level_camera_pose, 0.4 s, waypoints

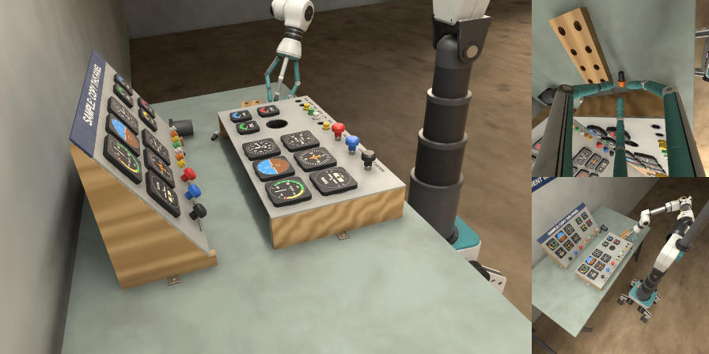R -7 528 1331, -32 89 -32, 78 6 -62, 31, tips 0 -23 199, 19 11 199, -19 11 199. Base. Camera 1392, -4 53 85, 100 8 0
R498632583468589468578506438031t500500500i500500500m500500500 B500500500

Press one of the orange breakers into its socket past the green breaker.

R498634583467589468578507438032t500500501i501501501m499501501
